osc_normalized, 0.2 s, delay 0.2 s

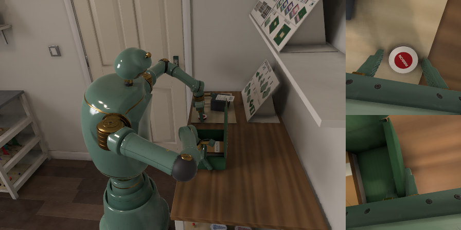R 468 -67 19, 47 0 -88, 0 -100 0, 9. L 411 387 25, 14 1 -99, -1 -100 -1, 80. Base. Camera 485 -972 845, -16 85 -51, 99 15 -7

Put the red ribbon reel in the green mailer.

[0.000, 0.000, 0.000, 0.000, 0.000, 0.000, 1.00, -0.002, 0.004, 0.003, 0.000, 0.000, 0.000, 0.21, 0.000, 0.000, 0.000]
